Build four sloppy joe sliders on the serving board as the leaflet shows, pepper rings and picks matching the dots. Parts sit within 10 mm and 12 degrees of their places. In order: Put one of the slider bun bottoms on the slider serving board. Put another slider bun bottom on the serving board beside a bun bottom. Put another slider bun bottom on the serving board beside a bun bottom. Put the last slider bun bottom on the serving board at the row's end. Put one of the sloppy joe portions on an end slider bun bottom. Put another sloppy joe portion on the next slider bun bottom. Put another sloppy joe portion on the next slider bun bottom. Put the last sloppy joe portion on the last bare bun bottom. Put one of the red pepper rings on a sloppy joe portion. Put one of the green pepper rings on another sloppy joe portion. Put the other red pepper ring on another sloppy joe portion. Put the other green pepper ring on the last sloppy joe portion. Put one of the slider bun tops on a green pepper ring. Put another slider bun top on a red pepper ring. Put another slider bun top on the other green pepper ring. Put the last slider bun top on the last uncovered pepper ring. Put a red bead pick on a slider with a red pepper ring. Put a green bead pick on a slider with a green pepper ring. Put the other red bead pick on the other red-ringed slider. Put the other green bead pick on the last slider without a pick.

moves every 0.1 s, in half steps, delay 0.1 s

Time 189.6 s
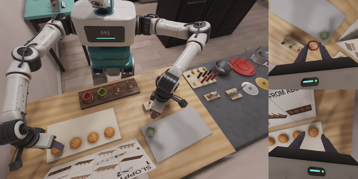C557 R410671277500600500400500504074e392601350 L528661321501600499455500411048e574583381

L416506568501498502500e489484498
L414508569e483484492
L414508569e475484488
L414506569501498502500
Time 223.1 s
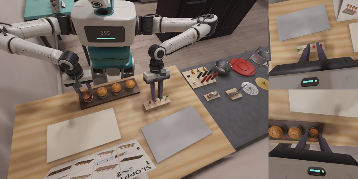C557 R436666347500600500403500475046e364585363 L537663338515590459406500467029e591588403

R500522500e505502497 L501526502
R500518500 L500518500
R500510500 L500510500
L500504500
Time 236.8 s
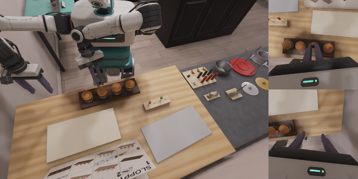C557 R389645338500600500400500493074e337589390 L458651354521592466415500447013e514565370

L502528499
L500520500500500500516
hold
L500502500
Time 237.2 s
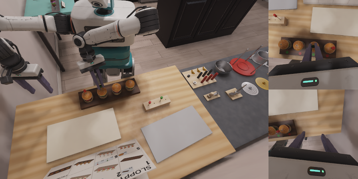C557 R389645338500600500400500493074e337589390 L458658354521591466415500447013e512567369

hold
hold
hold
L500496500
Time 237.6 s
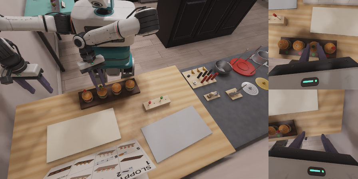C557 R389645338500600500400500493074e337589390 L458658354521591466415500447029e512567369

L500484500
L502466499
L514442496502502499500
L531430492503506501500
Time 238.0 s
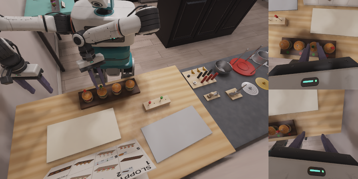C557 R389645338500600500400500493074e337589390 L458652353521592466415500447029e516565370

L560452482506512501500
L587486476508518502500
L598508471508520502500e621516506
L598516471508520502500e618524515
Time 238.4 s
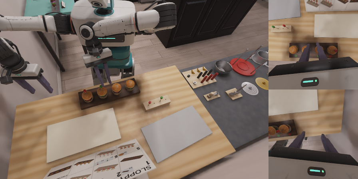C557 R389645338500600500400500493074e337589390 L473644349516593468410500457029e539565372

L597518472508520502500e614534520
L598520471508520502500e610540528
L598522471508518502500e603542535
L597522472508518502500e594544544
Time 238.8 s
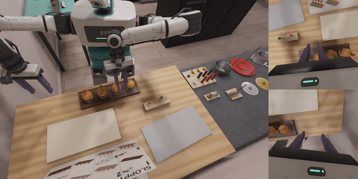C557 R389645338500600500400500493074e337589390 L495649342509595472404500471029e564573378

L597520472507520500500
L597520472507520500500
L595522473508520502500
L589522475507518500500
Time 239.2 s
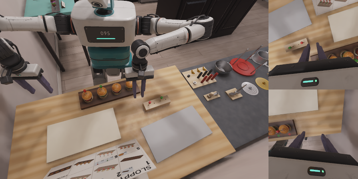C557 R389645338500600500400500493074e337589390 L516653336503597477401500486029e581584389

L564520481504512499500
L538516489502508499500
L518510495
hold
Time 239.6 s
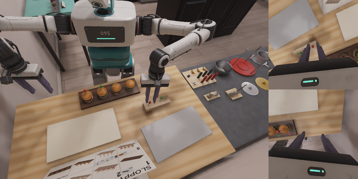C557 R389645338500600500400500493074e337589390 L528657333501598480400500495029e586589394

hold
hold
L496510508e501496502
L493522514e500498500
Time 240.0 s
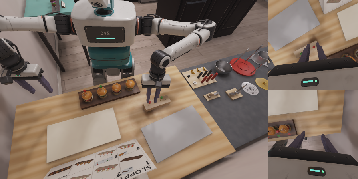C557 R389645338500600500400500493074e337589390 L529658333501598479400500495029e586588394

L493530512501500502500
L498536508503500501500
L499534503
L498526501
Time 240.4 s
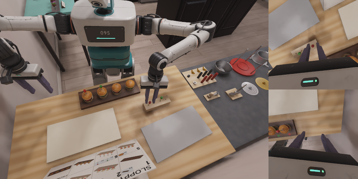C557 R389645338500600500400500493074e337589390 L528665335501598481400500495029e587591393

L498516501
L500510500
hold
hold
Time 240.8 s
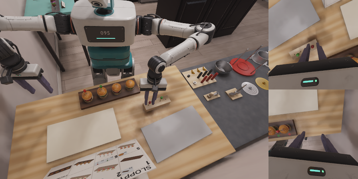C557 R389645338500600500400500493074e337589390 L527668335501598481400500495029e587592392

L500500500500500500481
hold
hold
hold
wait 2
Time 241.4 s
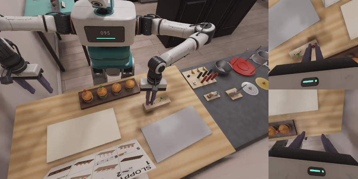C557 R389645338500600500400500493074e337589390 L528668335501598481400500495013e587592392

L500498500
L500484500
L500466500
L500438500
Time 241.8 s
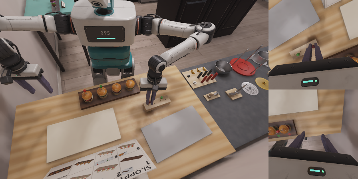C557 R389645338500600500400500493074e337589390 L527665335501598480400500495013e587590393

L496416501
L473414513e484458498
L447428525500500500500e473454489
L426454537499500498500e466458477
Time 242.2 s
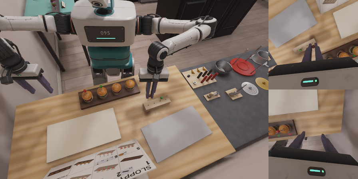C557 R389645338500600500400500493074e337589390 L522647338501598480400500495013e584582393

L416478546e460462469
L411494550498500501500e453464466
L408500549
L409502551
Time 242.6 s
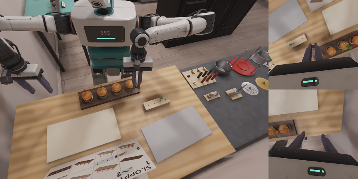C557 R389645338500600500400500493074e337589390 L502644349502598478400501495013e573574385

L408502549
L411504550498500501500e423464467
L417506545e422466473
L440508533
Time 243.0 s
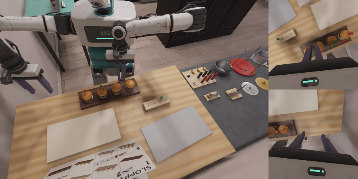C557 R389645338500600500400500493074e337589390 L483645359502597477400501494013e556566377

L464510519
L484508508
hold
hold
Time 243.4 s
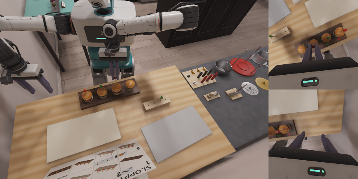C557 R389645338500600500400500493074e337589390 L478646362501597478400500495013e551565375

hold
L502504499
L500510500498502501500
L500520500
L500530500
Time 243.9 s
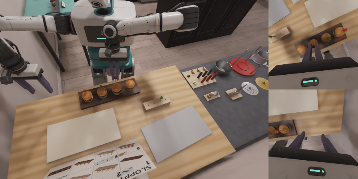C557 R389645338500600500400500493074e337589390 L478648362501597477400500495013e551567375

L500536500
L500536500
L500528500
L500518500500500500516
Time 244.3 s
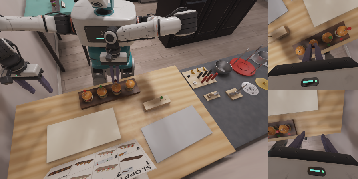C557 R389645338500600500400500493074e337589390 L478656362501597477400500496013e550569372

L500508500
hold
hold
L500498500
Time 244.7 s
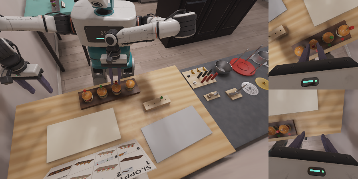C557 R389645338500600500400500493074e337589390 L478657362501597477400500495029e550570372

L500486500
L502468499e504482514
L516448494500498500500e522478526
L534438490502496499500
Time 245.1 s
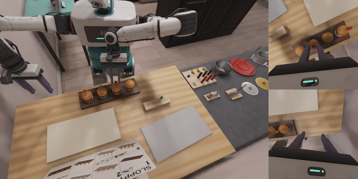C557 R389645338500600500400500493074e337589390 L479652362501597477400500495029e552567375

L561458484502494499500
L586488474500494500500
L597508472502492499500
L597516472502490499500e580536545
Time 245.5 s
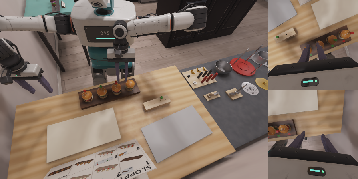C557 R389645338500600500400500493074e337589390 L494645357501597478400499491029e569572383

L595518470502492499500e572536551
L595518470502492499500e566538552
L597518472502492499500
L597518472499492498500
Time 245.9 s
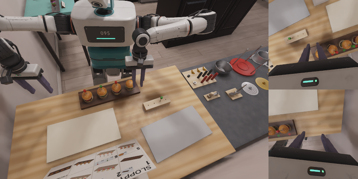C557 R389645338500600500400500493074e337589390 L515649351502598479401499485029e584581395

L595518470499490498500
L594518471501490497500
L592520472502492499500
L584522475502492499500
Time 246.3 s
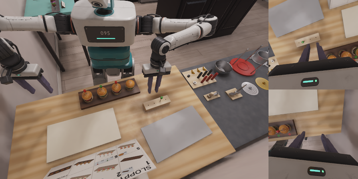C557 R389645338500600500400500493074e337589390 L536653344504598480402499478029e593590406

L562520481e514516524
L536516488499496498500e507506514
L516508494
hold
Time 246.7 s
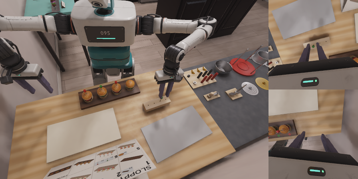C557 R389645338500600500400500493074e337589390 L548657341505598481403500475029e595593409

hold
hold
L494508506
L490520514
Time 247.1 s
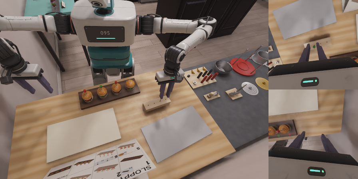C557 R389645338500600500400500493074e337589390 L548658341505598480403500474029e595593409

L492532513
L496536508
L498534504
L499526503
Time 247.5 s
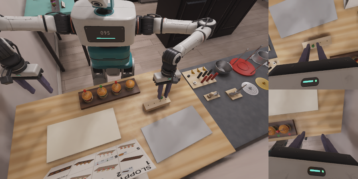C557 R389645338500600500400500493074e337589390 L546665343505598481403500475029e596596410

L500516500
L500510500
hold
L500502500
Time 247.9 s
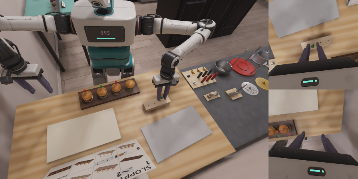C557 R389645338500600500400500493074e337589390 L546668343505598481403500474029e596596409

L500500500500500500481
hold
hold
hold
hold
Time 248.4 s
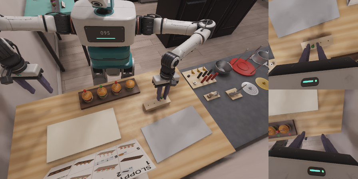C557 R389645338500600500400500493074e337589390 L546668344505598481403500474013e596596409

hold
L500498500
L500486500
L498470501
L498444504
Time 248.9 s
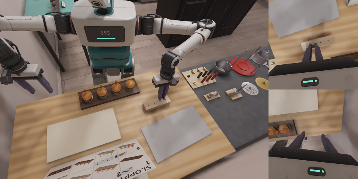C557 R389645338500600500400500493074e337589390 L546666343505598480403500475013e596596410

L493422507e495472503
L473420518502496499500
L451432530502490499500
L432456538503486501500
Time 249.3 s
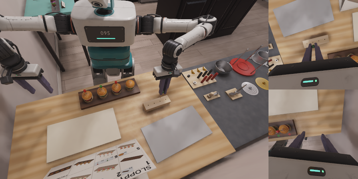C557 R389645338500600500400500493074e337589390 L542650346506598481404500472013e594589408

L419476544504486502500
L413490546504486502500e462450458
L411496547501484502500
L412498549502482503500
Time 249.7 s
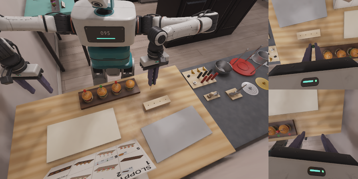C557 R389645338500600500400500493074e337589390 L524645356508598483408501461013e585578399

L414500547504484502500
L414502545504486502500
L419502541502486503500e433456460
L443506530502490503500e452470474
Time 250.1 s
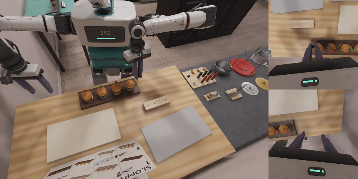C557 R389645338500600500400500493074e337589390 L506645366510598485413501450013e571568388

L469510515502494503500e473488484
L487510506
hold
hold
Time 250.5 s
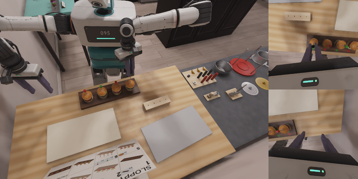C557 R389645338500600500400500493074e337589390 L500646370509599487415501447013e567566386

hold
L500504500
L500512500498500501500
L499522498
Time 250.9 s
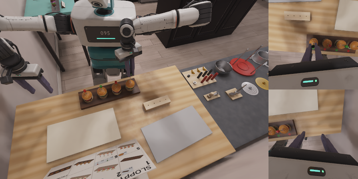C557 R389645338500600500400500493074e337589390 L500648370509599486415500447013e567567386

L499530498
L500536500
L500536500
L500528500
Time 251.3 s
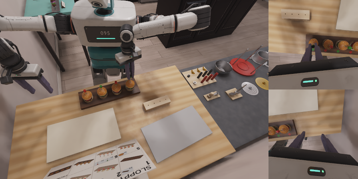C557 R389645338500600500400500493074e337589390 L499655370508599486415500447013e566569383

L500518500500500500516
L500510500
hold
hold
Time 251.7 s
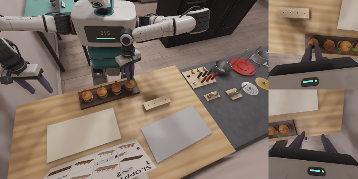C557 R389645338500600500400500493074e337589390 L499658370508599486415500447013e566571381

hold
hold
L500496500
L500486500
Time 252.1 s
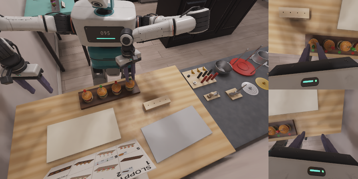C557 R389645338500600500400500493074e337589390 L499657370508599486415500447029e566570382

L503470498
L513448494e523484531
L528430488500500500540e532484544
L548430478500500500540e548500550
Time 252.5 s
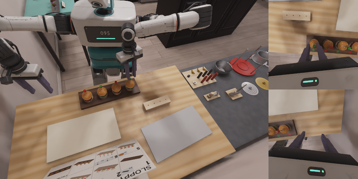C557 R389645338500600500400500493074e337589390 L503647368508599486415499447029e571568388

L564440470500500500540e554516548
L573454466502500499540e551524545
L572466467501500497540e541522540
L554482476499500498520
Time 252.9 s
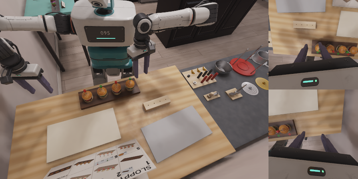C557 R389645338500600500400500493074e337589390 L517636361507599487415499447069e582573398

L533496485
L516502492
hold
hold
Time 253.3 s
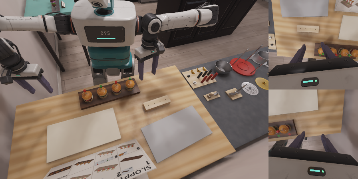C557 R389645338500600500400500493074e337589390 L522635359508599486415499447069e585575400

L500500500
hold
hold
hold
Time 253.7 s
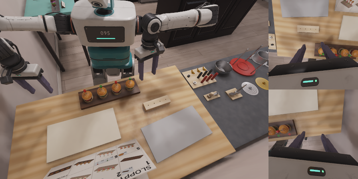C557 R389645338500600500400500493074e337589390 L522635359508599486415499447069e584575400

hold
hold
hold
hold
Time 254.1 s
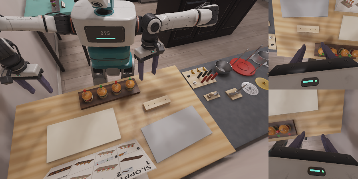C557 R389645338500600500400500493074e337589390 L522635359508599486415499447069e584575400

done
